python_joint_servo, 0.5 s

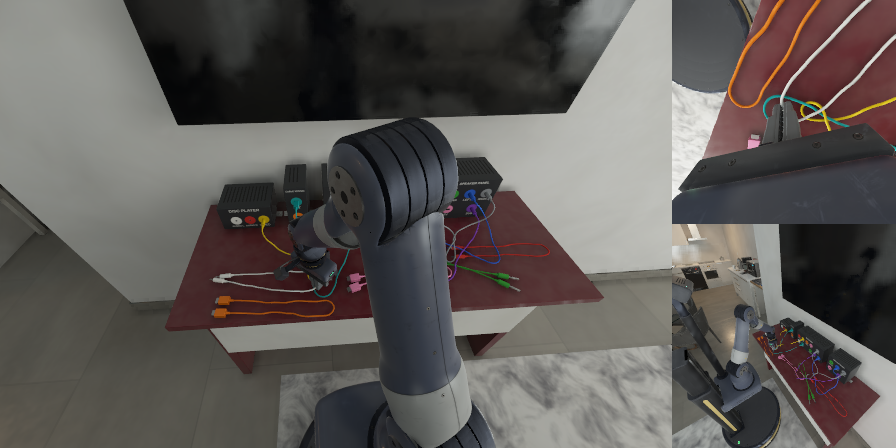R joints -25 34 103 -5 42 71, 422 157 35, 5 -4 -100, 68 73 0, 3. Torso joints 403. Base. Head -6 46. Camera 21 146 676, 69 -7 -72, -10 -100 0
arm.servo_j([-0.438, 0.592, 1.791, -0.079, 0.733, 1.242])
arm.gripper.move(0.003)
torso.move(0.403)
base.move(0.000, 0.000, 0.000)
head.move(-0.100, 0.798)

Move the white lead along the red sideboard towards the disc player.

arm.servo_j([-0.443, 0.606, 1.824, -0.084, 0.686, 1.254])
arm.gripper.move(0.000)
